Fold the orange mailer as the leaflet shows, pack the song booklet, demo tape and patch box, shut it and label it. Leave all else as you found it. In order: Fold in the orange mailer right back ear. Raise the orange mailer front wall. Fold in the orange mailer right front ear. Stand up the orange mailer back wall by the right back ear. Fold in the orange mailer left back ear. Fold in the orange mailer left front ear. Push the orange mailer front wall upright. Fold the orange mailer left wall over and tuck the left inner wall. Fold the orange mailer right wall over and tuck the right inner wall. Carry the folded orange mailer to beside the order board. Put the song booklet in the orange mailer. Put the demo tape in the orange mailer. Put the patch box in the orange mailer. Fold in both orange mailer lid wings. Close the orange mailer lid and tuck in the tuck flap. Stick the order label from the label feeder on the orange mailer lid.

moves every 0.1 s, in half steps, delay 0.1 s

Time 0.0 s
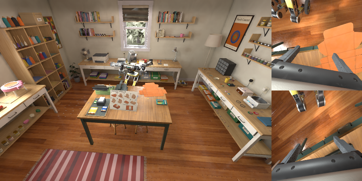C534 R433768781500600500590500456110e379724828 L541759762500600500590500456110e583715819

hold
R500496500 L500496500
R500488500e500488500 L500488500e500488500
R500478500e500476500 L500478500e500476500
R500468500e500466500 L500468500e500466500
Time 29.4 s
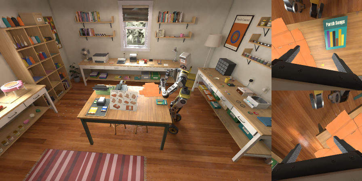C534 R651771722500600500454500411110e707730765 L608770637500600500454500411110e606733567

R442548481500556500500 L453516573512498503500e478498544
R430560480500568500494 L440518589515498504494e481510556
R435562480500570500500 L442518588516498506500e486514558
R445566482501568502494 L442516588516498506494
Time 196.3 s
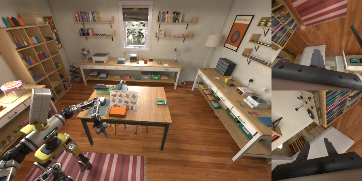C534 R393739294556536426507587548049e323706277 L432743409545582466560500580000e390707498

L501500502 B486500474
B489500480
B493500486
R503500501 L501500502 B496500493
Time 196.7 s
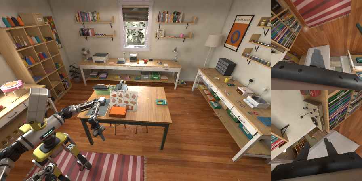C534 R380739290551536422511587547049e308706278 L427743402543582462566500575000e392707493

hold
hold
hold
hold
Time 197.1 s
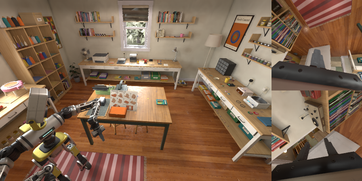C534 R379739290550536421511587547049e305706279 L427743401543582462566500575000e392707493

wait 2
B497500498
B493500496
B489500493
B486500491
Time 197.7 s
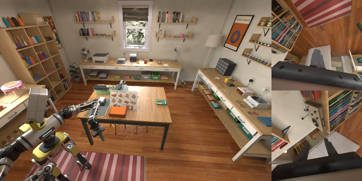C534 R376739290549536421511587547049e302706280 L425743401542582462567500574000e391707493

B483500489
B480500487
B477501485
B473501482
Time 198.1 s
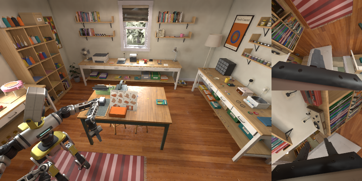C534 R367739291547536420513587547049e293706282 L419743400541582460569500572000e388707493

B470501480
B466500478
R497500499 B463500477
B461501475
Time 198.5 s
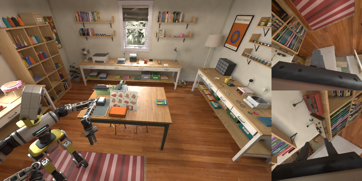C534 R349739293542536417516587546049e275706289 L407743399539582458573500568000e382707494

B458501473
L500500500 B455501470
B452502468
B449502467
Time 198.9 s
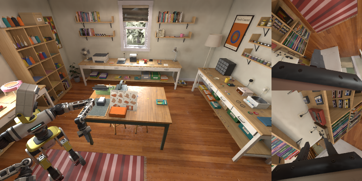C534 R323739297535536414519587545049e249706300 L391744399535582455579500562000e373707495

B446502466
L500500500 B444502464
B442502462
B440502461
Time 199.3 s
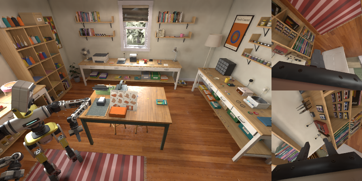C534 R292739307526536411524587542049e218706317 L369743400530582452585500553000e362707498

B438502460
B436502458
B434503457
B432503456
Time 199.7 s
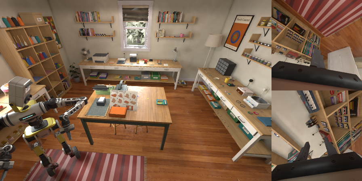C534 R257739322515536408529587539049e185706341 L345743405524582448590500543000e349707503

B431503455
B429503454
B428503453
B427503452
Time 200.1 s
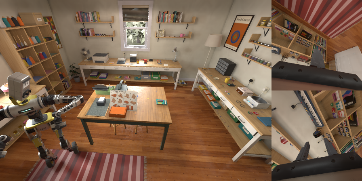C534 R220739343503536407534587535049e151706372 L319743414517582446595500530000e336707510

B426503452
R500500500 L500500500 B425503451
B424503451
B424504450
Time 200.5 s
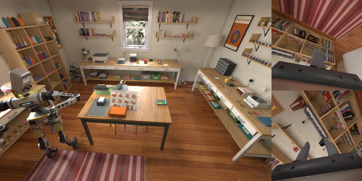C534 R184739371489536407539587530049e120706410 L292743427509582444599500516000e324707520

L500500500 B423504450
B423504450
B423503450
B424503450
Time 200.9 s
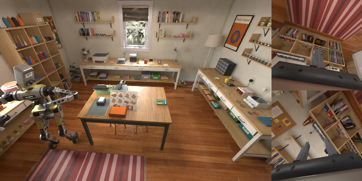C534 R152739406475536410543587523049e095706454 L267743444500582443600500501000e312707531

B424503451
B424504451
B424504451
B425503451
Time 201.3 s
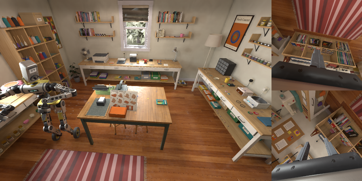C534 R125739445462536415546587517049e076706500 L245743465492582444599500486000e302707545

B427503452
B428503453
B429503454
B430503454
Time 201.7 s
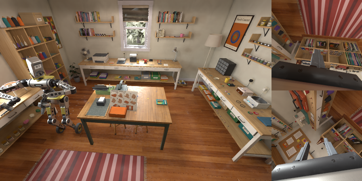C534 R105739486450536421548587510049e064706548 L226743489484582445596500471000e295707559

B431503455
B433503457
B435502458
B437502459
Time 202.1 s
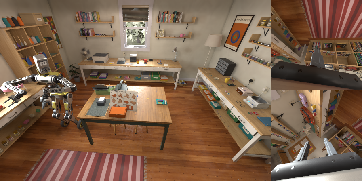C534 R092739526440536429549587503049e060706593 L213743513476582448591500459000e290707573

B438502460
B440502461
B443502463
B446502465
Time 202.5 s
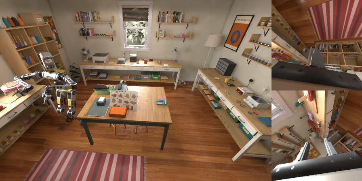C534 R085739564431536437549587497049e062706634 L203743536470582451585500448000e287707586

B448502466
L502500499 B451501468
B453501470
B456501471
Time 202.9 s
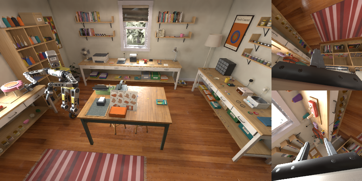C534 R083739596425536444548587492049e067706669 L198743556465582455579500439000e286707597

B459501473
B462501475
B465501478
B468501480
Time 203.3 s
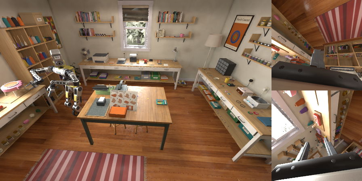C534 R083739622421536451547587488049e073706695 L195743572462582458574500433000e286707606

R501500497 B472500481
L502500499 B475500483
B478500486
B481500488
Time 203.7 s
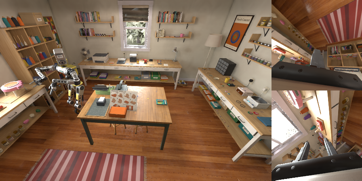C534 R085739639418536455546587486049e079706713 L193743584459582460570500429000e287707612

B485500490
B488500492
B492500495
B495500497
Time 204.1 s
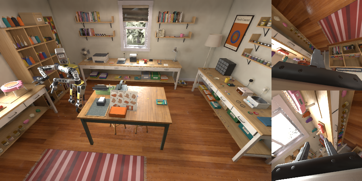C534 R086739649417536458546587484049e083706723 L193743590458582461568500427000e288707616

hold
hold
hold
B500500502
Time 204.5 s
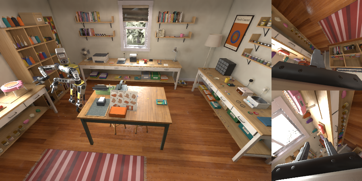C534 R087739651417536458546587484049e084706725 L193743591458582462568500426000e288707617

B500500506
B501500512
B502500518
B503500524
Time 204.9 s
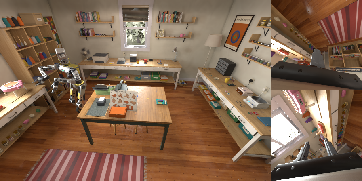C534 R088739648417536457546587485049e083706723 L195743591459582461569500427000e289707618

L502500499 B504500530
R502500499 B504500536
B505500541
B505500546
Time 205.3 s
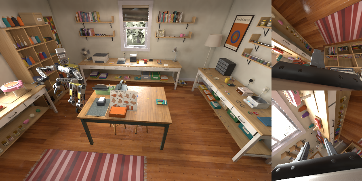C534 R094739637421536450547587489049e083706710 L206743589462582457575500434000e298707624

R499500498 B506501551
B507501556
R502500499 B507500560
L502500499 B508500564
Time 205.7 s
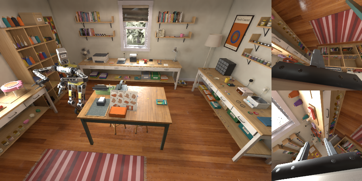C534 R107739618430536438548587496049e085706688 L225743588469582452584500446000e310707636

L501500502 B508500568
R502500499 B509501571
B509501574
B509501577
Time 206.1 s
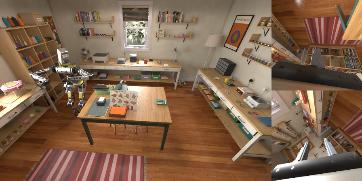C534 R129739596444536426548587506049e093706661 L250743590479582447593500464000e324707655

B509501580
B510501582
L502500499 B510500584
B510500585
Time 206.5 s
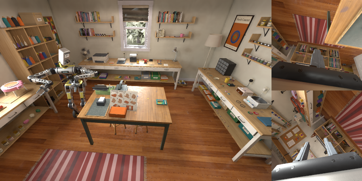C534 R164739574466536413545587519049e114706623 L282743602494582443600500490000e336707688

B510501585
B510501586
R502500499500498500500 B510501586
B510501585
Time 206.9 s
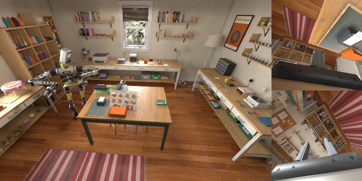C534 R196739564486536408539587529049e134706604 L306743618507582443599500513000e339707710

B510501584
B510501584
B510500582
B510500579
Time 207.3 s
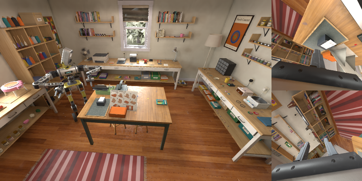C534 R235739562511536407530587538049e164706584 L327743642521582447593500538000e335707739

B509501577
B509501575
B508501571
B508500567
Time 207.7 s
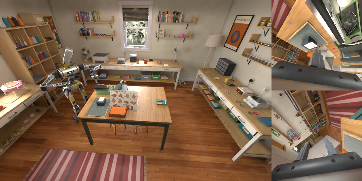C534 R270739569532536413521587544049e195706574 L341743667533582454581500559000e326707764

R497500499 B508500564
B507500560
B506501555
B506501550
